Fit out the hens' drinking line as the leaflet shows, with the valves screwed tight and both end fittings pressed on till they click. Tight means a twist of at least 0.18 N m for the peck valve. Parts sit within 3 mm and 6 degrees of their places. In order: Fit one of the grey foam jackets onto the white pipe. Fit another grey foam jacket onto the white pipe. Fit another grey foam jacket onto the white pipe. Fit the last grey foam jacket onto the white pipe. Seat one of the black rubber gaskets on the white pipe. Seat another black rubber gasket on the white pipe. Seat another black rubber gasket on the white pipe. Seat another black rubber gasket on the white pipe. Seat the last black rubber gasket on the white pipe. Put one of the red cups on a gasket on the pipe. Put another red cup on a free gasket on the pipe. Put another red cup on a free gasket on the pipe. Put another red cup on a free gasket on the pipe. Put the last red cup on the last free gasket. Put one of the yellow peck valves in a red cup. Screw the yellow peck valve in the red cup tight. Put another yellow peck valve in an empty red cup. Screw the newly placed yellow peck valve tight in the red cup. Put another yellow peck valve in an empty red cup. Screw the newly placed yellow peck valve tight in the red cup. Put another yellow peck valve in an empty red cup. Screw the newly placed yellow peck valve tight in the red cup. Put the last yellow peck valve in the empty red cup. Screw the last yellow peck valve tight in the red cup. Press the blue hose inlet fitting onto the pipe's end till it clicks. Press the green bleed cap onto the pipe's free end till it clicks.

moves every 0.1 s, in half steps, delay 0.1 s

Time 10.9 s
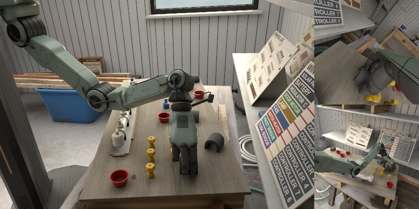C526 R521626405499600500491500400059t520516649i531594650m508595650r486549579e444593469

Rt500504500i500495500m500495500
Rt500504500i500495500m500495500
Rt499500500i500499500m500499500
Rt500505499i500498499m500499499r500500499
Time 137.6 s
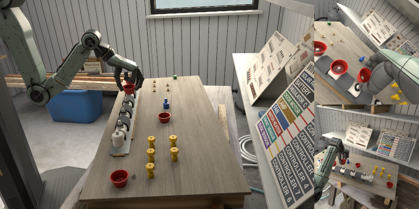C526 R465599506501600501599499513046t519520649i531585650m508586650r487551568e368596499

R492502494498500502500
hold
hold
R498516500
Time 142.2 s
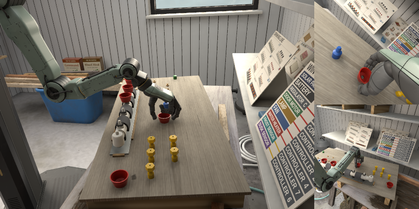C526 R504627485500600500600500500062t519514649i531596650m508595650r487548580e392592494

R500500500t500504500i500495500m500494500
Rt500504500i500494500m500494500
Rt500504500i500494500m500494500
Rt500504500i500494500m500494500
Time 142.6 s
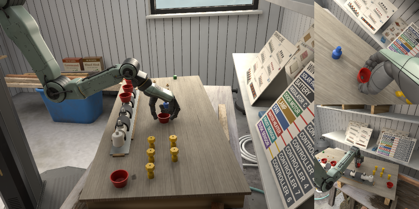C526 R504627485500600500600500500051t519519649i531589650m508588650r487548580e392592494

Rt500499500i500494500m500499500
Rt500502500i500499500m500498499
Rt500507499i499498499m500497498r500500499
Rt501512498i499497499m500495498r500500496
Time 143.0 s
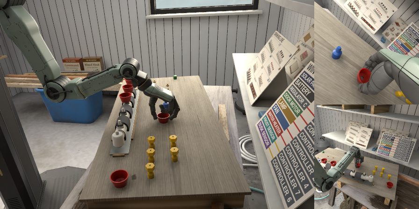C526 R504627485500600500600500500049t519518649i531586650m508585650r487548580e392592494

Rt501513498i499495499
Rt501511499m500494499r500500496
Rr500500497
R500496500r500500497
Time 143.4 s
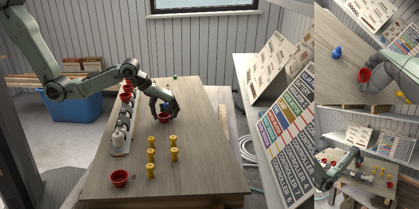C526 R504627485500600500600500500046t520520649i531586650m508585650r487548575e392592494

R496480499r500501497
R489462498r500501497
R466446494
R442438489r500501497
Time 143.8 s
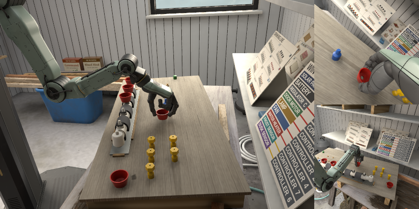C526 R502621484500600500600500500046t520520649i531586650m508585650r487549571e392592494

R425440486
R417446486
R414452485r499502499
R414456483
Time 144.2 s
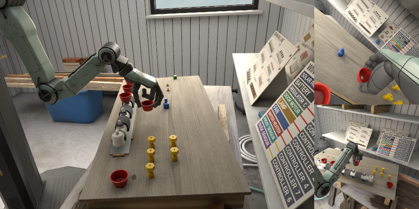C526 R485608481502600499600498500046t520520649i531586650m508585650r487550568e383594494

R412458483
R412464485
R427484488
R449502491
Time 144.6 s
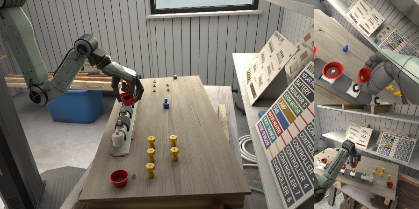C526 R466599478502600500600498500046t520520649i531586650m508585650r486552568e373596495

R472506494501500504500
hold
hold
hold
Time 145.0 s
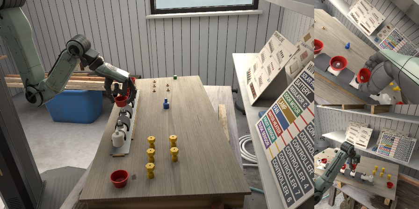C526 R461600477500600500600500500046t520520649i531586650m508585650r486552568e368596497

R502506500
R503514497
R502522498t500511498
R500526500
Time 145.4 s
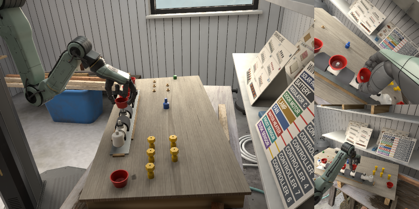C526 R462602477500600500600500500046t520520649i531586650m508585650r486552568e368596497

R500524500
R500522500
R500514500
hold
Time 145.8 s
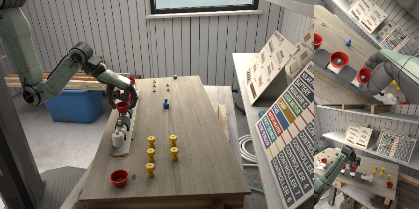C526 R462607477500600500600500500046t519520648i531586650m508585650r486552568e364596498

hold
R500500500500498500500t500505499i500498499m500497499
R500500500500496500500t500499500i500499500m500499500
Ri500501500m500501500
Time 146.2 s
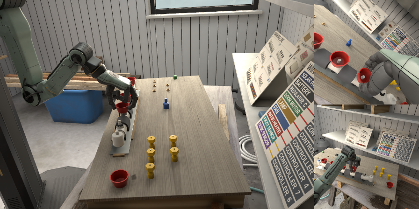C526 R462607477500600500600500501047t519519648i531586650m508585650r486552568e364596498

hold
Rt501500500i500502500m500501500
Rt500499500m500502500
Rt500495500i500505500m500506500r500500501
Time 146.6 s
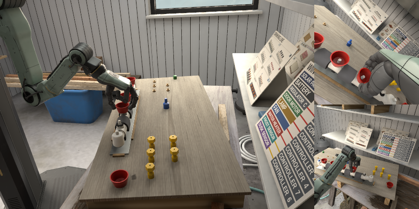C526 R462607477500600500600500502050t520518648i531588650m508587650r486552568e364596498

R500496500t500499500i500503500m500504500r500498503
R500480500t500497500i500506500m500506500r500498505
R501464494t500495500i500507500m500507499r500499506
R502468465t500492500i500510500m500510499r501499506
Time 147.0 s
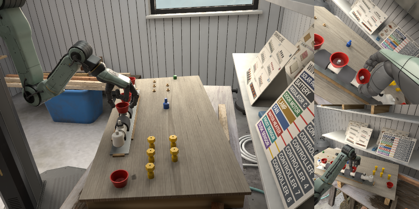C526 R462604476500600500600500502060t519515648i531594650m508594650r486550572e365596498

R505484433t500492500i500509500m500509500r501499506
R508500408500504500500t500496500r500499504
R507510398500506500500t500499500m500502500r500499503
R507514396500506500500t500502500
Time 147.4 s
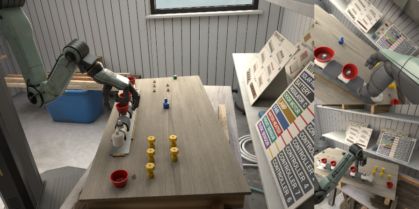C526 R463602460500600500600500500078t519507648i531604650m508604650r487549579e372595493

R507516396498506500500
R507518396498506500500
R507518398498508500500
R507518398498508500500
